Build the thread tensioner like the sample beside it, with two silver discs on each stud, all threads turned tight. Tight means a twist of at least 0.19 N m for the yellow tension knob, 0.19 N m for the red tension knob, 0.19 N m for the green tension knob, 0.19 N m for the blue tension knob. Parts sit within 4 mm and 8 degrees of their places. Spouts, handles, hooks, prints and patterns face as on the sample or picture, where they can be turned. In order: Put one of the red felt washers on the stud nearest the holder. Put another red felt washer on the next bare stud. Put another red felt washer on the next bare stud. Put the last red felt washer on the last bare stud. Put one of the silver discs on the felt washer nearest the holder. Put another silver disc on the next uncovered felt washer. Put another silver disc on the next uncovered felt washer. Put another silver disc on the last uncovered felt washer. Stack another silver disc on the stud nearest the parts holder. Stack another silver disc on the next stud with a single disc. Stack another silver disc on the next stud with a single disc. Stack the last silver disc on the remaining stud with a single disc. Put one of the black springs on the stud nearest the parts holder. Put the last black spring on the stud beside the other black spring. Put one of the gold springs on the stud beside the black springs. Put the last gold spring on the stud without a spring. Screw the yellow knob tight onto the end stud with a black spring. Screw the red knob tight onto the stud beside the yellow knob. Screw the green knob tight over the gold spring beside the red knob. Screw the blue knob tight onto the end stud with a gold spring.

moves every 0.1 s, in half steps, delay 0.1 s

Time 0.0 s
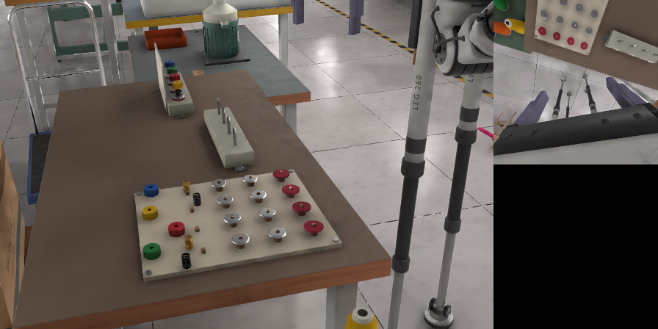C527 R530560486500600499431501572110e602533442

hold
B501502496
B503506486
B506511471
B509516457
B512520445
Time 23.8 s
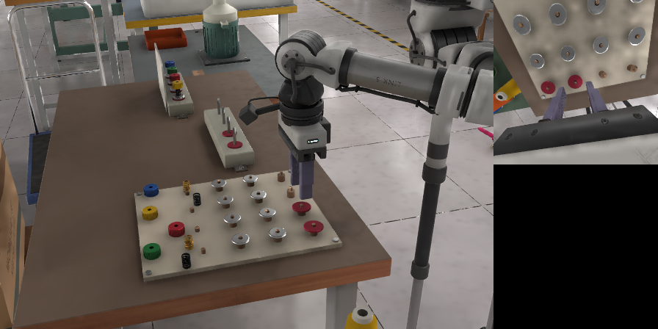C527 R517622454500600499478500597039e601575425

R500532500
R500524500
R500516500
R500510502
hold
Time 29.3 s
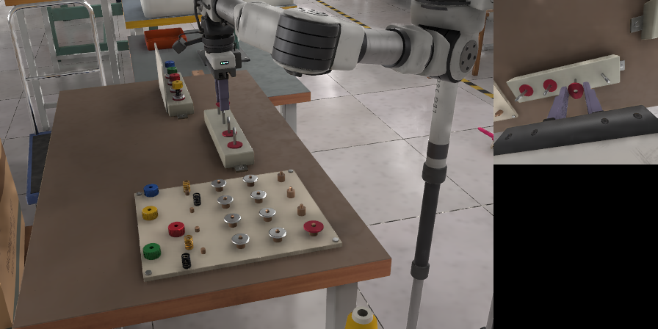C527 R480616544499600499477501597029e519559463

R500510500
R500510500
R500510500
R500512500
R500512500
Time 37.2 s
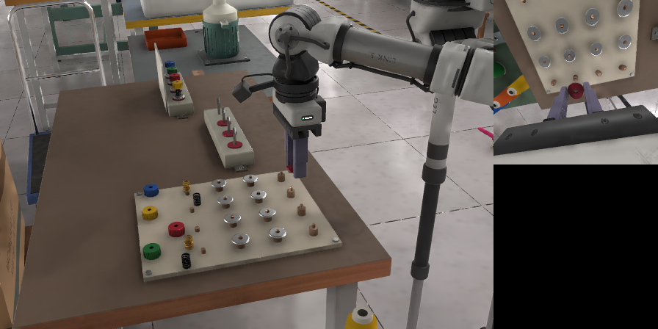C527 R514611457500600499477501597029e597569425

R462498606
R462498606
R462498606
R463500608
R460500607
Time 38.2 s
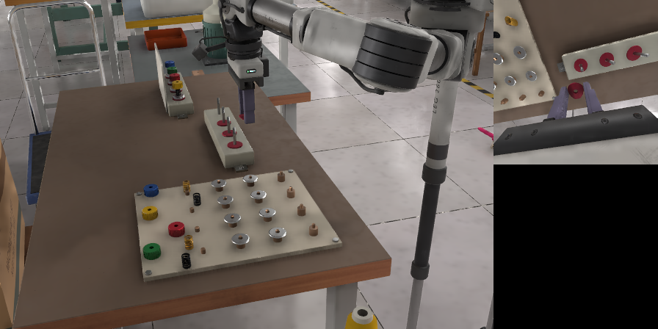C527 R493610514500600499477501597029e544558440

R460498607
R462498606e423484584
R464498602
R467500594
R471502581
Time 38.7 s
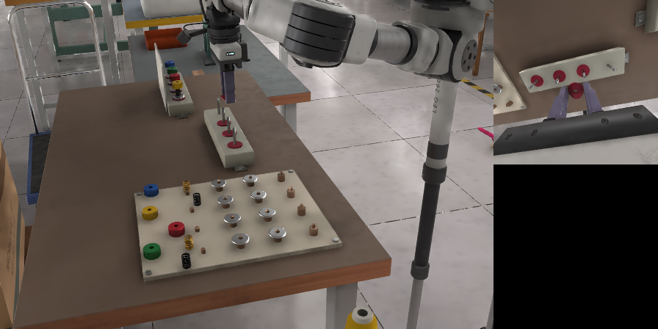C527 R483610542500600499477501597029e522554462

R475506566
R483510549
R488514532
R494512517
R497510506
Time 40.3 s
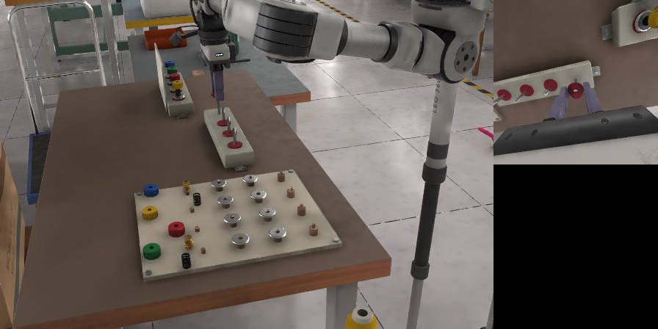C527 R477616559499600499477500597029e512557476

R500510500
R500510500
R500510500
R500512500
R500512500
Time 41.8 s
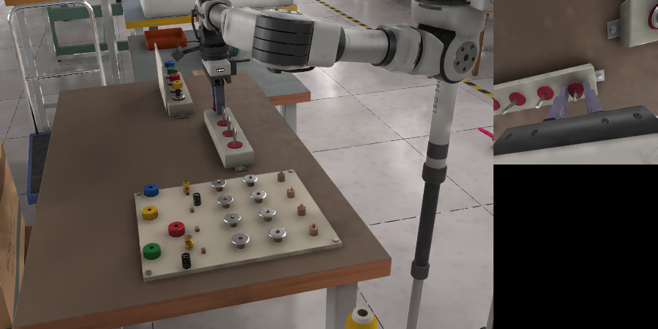C527 R477625559499600499477500597029e511561476

R502508500
hold
hold
hold
R500500502500500500510
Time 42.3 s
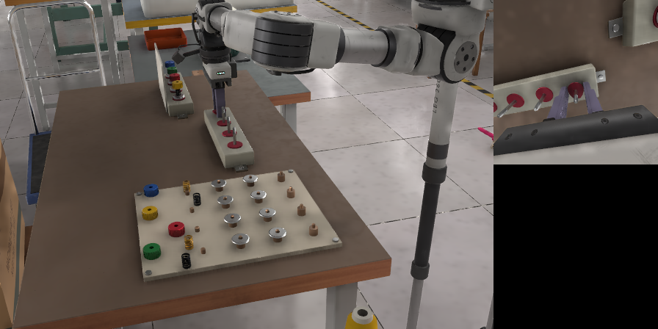C527 R477626559499600499477500597029e511562476

hold
hold
hold
hold
hold
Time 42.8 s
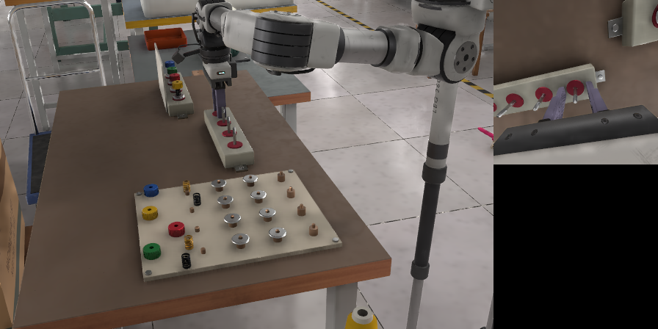C527 R477626559499600499477500597039e511562476

hold
R500488500
R500474498
R500456498
R499444494
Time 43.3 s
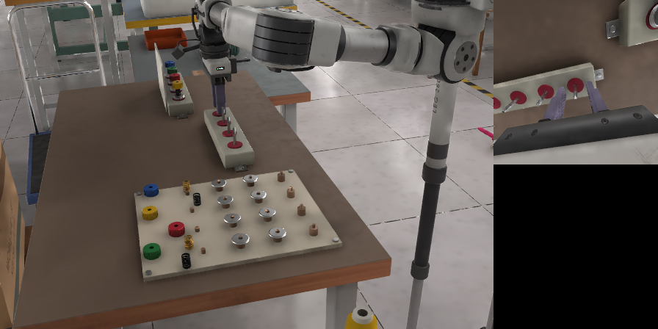C527 R477622559499600500477500597039e511560476

R504442473500498500500
R512448444500494500500
R519470417500492500500
R522492398500490500500
R525504389500488498500
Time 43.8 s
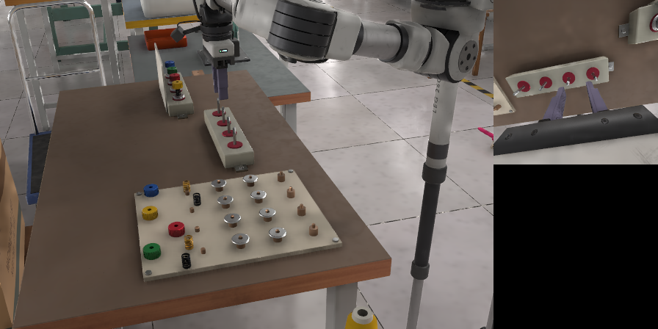C527 R480611546499600500473500596039e518554467

R525504389500488498500
R525504391500488498500
R525504389500488500500
R525504389500488500500
R525504389500488500500
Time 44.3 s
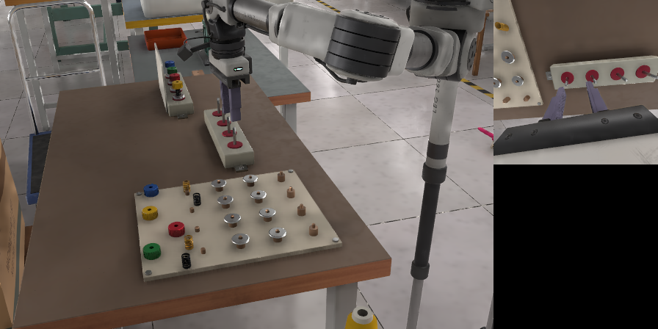C527 R487612516499600500463500593039e538556445

R525504391498488498500
R525506391498488498500
R522510398500488500500
R519518408500488500500
R513536438500488500500
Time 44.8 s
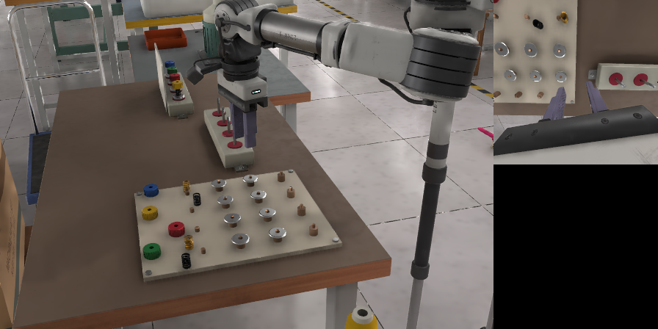C527 R494614488500600500453500588039e561560432

R507552467498488500500
R502554488498488500500
R502546498500488500500
R500534500500490500500
R500526500
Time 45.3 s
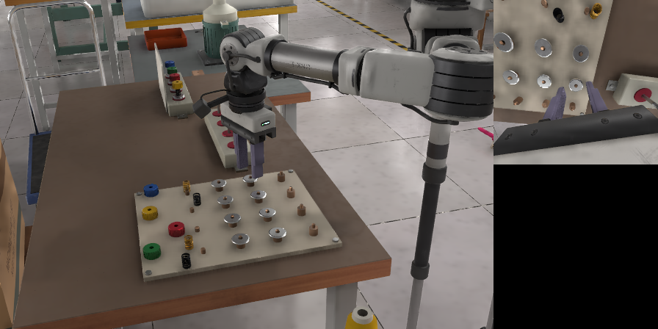C527 R495626481500600500443500582039e568566428

R500518500
R500512500500498500500
hold
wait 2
R500500500500500500483
hold
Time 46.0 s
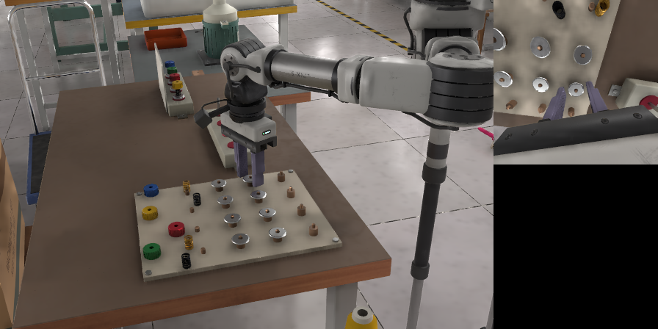C527 R495629481500600499442500581039e568568428

hold
hold
hold
hold
R500496500500500500494
R500490500
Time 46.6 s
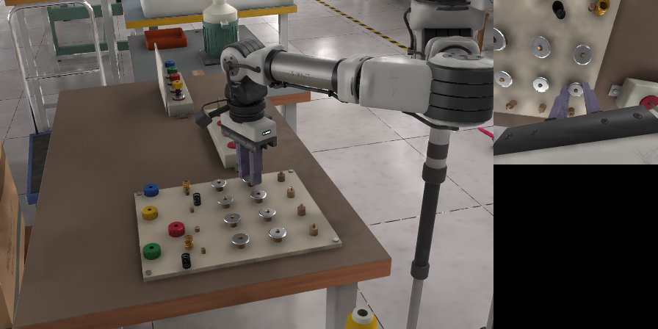C527 R495629481500600499442500581026e568568428

R500480500
R500470500
R500456500500502500500
R500442502500506500500
R497436519500512500500
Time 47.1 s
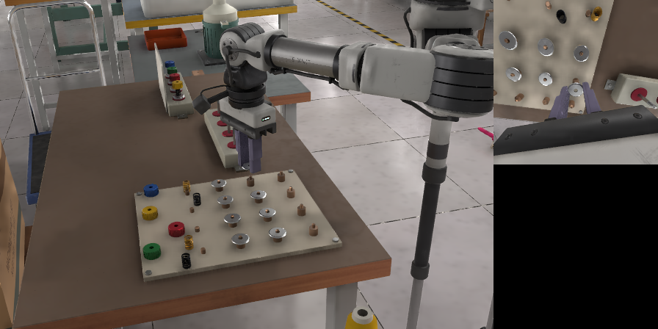C527 R495621481500600500442500582026e568565428

R490438546500518498500
R481454569500522498500
R478476586500522500500e432476532
R480492590500522500500
R481498583500520500500
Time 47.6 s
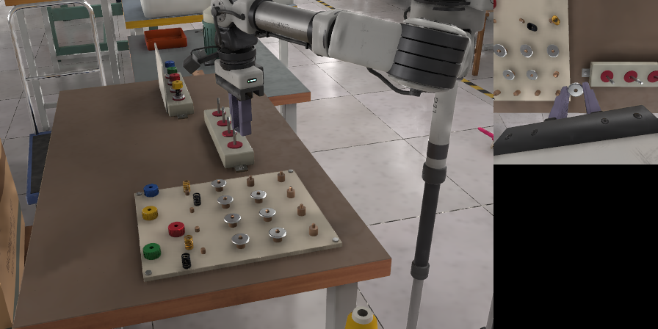C527 R491609497500600499457501590026e557557434

R482500571500520500500
R486504559500522500500
R490508544500520500500
R494512527502514502500
R496514515502508502500
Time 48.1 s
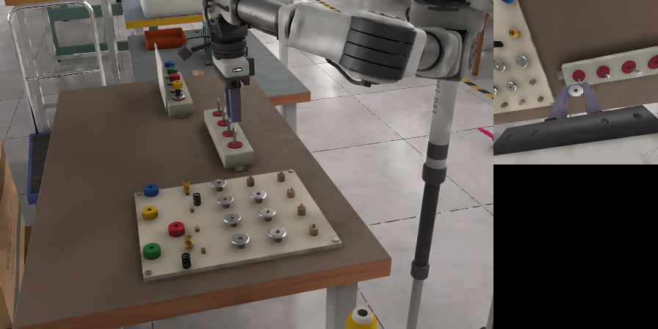C527 R487610513500600499475501597026e542556442

R499510506
R500506502
hold
hold
hold
R500502500
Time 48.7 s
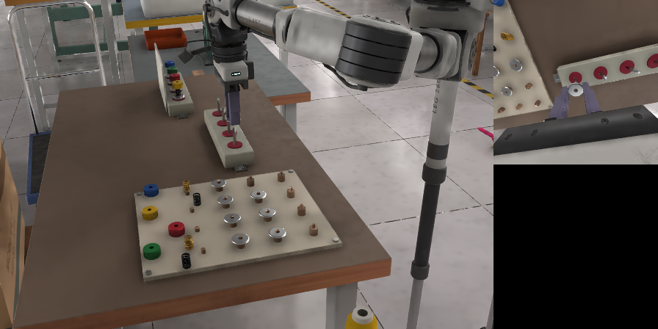C527 R487612514500600500477500597026e541558442

R500506500
R500510500
R500512500
R500512500
R500510500
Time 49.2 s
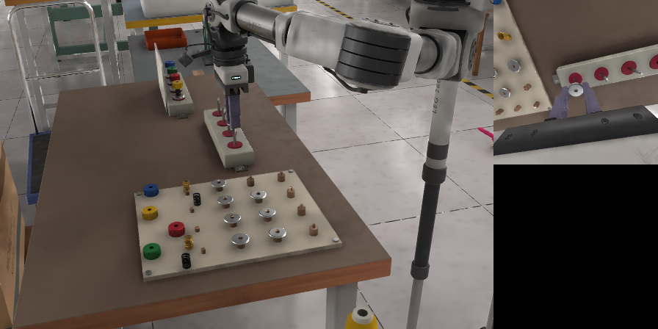C527 R487614514500600500477500597026e541559442

R500510500
R500512500
R500512500
R500510500
R500510500
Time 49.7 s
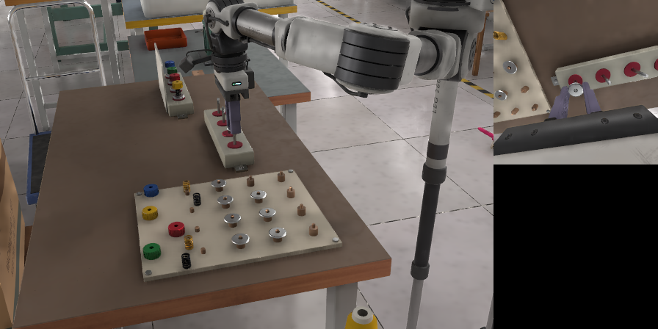C527 R487617514500600500477500597026e541560442

R500512500
R500512500
R500510500
R500510500
R500510500
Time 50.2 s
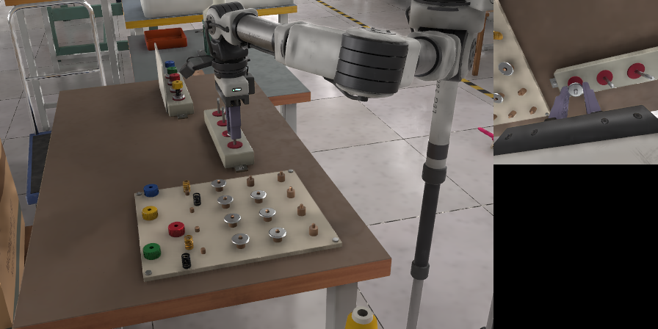C527 R487620514500600500477500597026e540561442

R500512500
R500512500
R500510500
R500510500
R500512500
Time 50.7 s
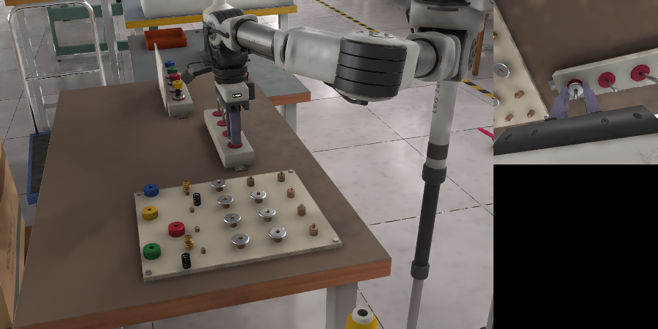C527 R487623514500600500477500597026e540563442

R500512500
R500508500500500500510
R500504500
hold
hold
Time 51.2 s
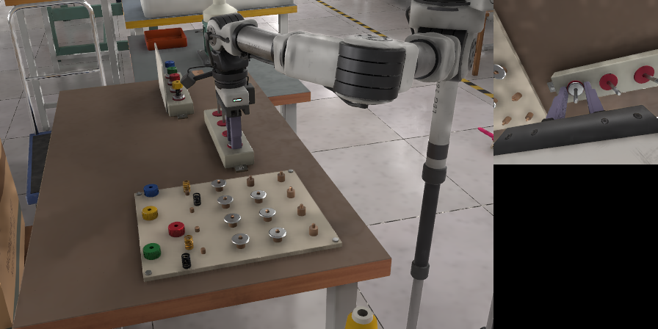C527 R487625514500600500477500597036e540564441

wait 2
R500490500
R500478500
R500460500
R499448496
R495444477498498500500
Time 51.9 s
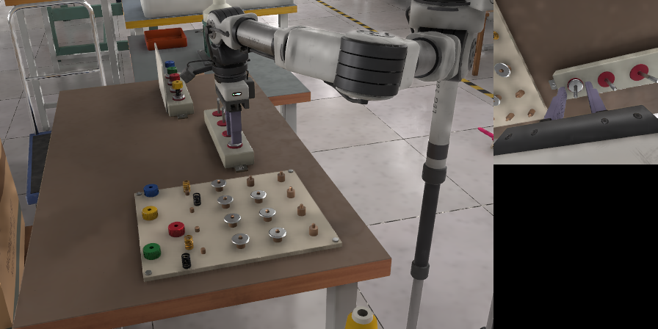C527 R487621514500600500477500597036e540562442

R489450453500494500500
R486472427500488500500
R483496409500484500500
R482508402500482498500
R480510402500482500500
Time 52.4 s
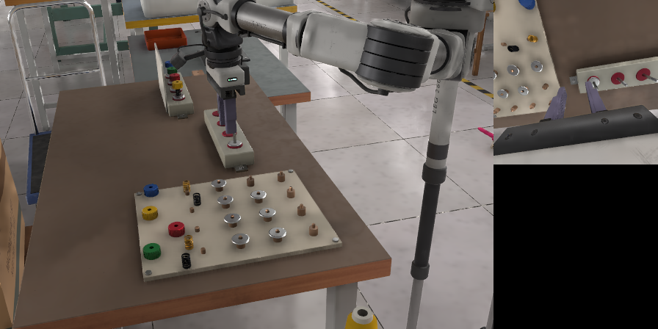C527 R485611500499600499470501595036e549559437

R482518412500482500500
R485528423500482500500
R489542449498482500500
R495552477498482500500
R499550494500482500500
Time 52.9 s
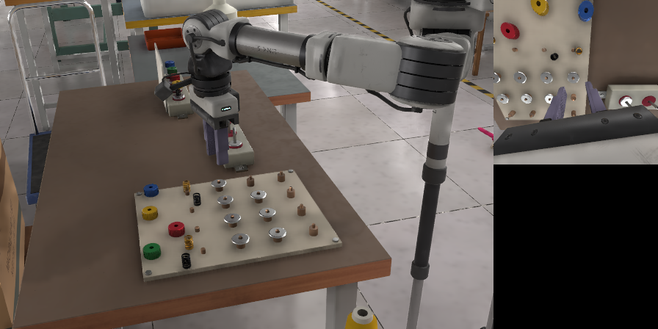C527 R481617479500600500454500589036e557563432

R500542498500482500500
R502530500500486500500
R500522502500490500500
R500516500
R500510500
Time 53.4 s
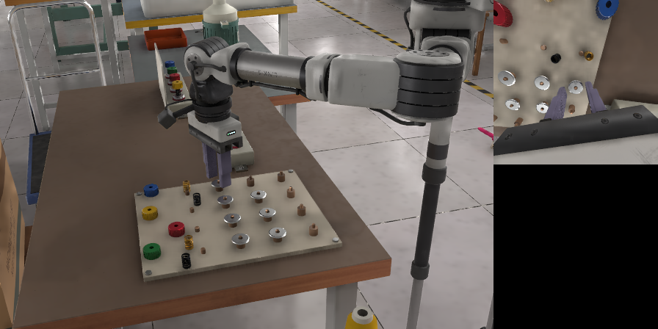C527 R480628478500600500442500582036e557567431

R500504500
hold
R500500500
hold
hold
R500500500500500500486
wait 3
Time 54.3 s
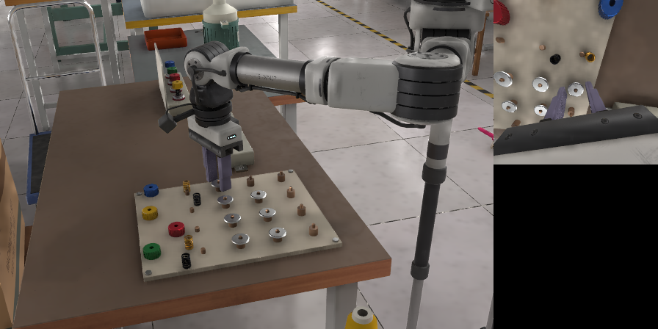C527 R480629478500600499442501581036e557568431

hold
hold
R500496500
R500490500500500500494
R500480500
R500468500
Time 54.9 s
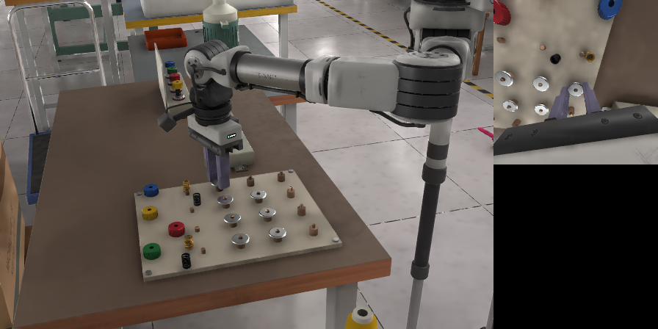C527 R480628478500600499442501581026e557568431

R500450502500502500500
R501434506500506500500
R502432526500510500500
R504444560500514500500
R507462590500516500500
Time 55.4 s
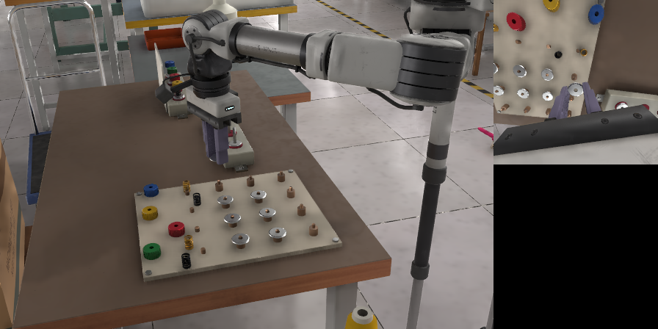C527 R481614480500600500445500584026e557561433

R506482604500518500500
R507494608500518500500
R509498608500518500500
R508498604500518500500
R507498596502518500500
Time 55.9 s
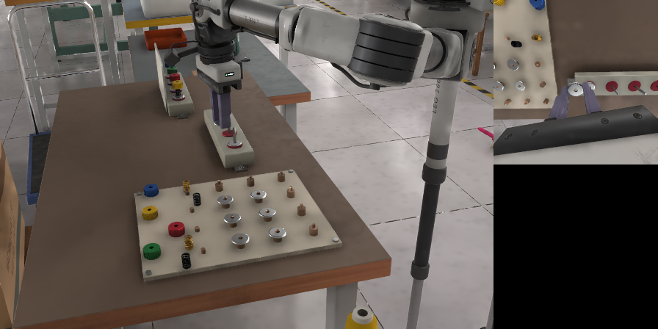C527 R482609506500600499459501591026e543557441

R505500582502518500500
R505504568500518500500
R503508550500516500500
R502512532500512500500
R502514516
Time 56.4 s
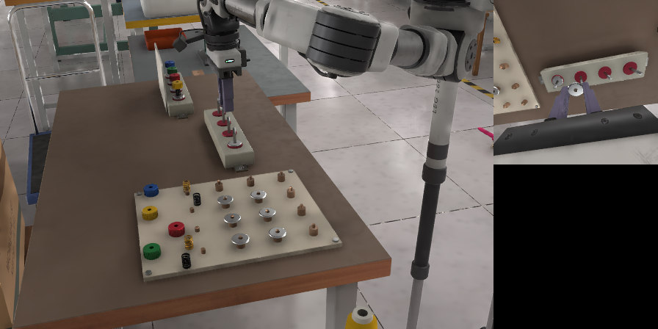C527 R483610527500600499474501597026e531556451

R501510506500502500500
R500506502
hold
hold
hold
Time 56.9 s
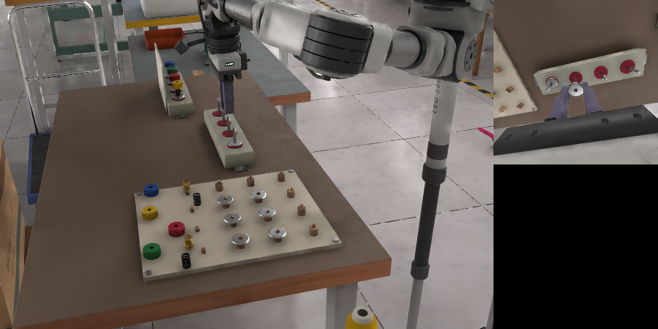C527 R484612529500600499477501597026e529557452

R500502500
R500506500
R498510500
R498512500
R500512500
R502512500
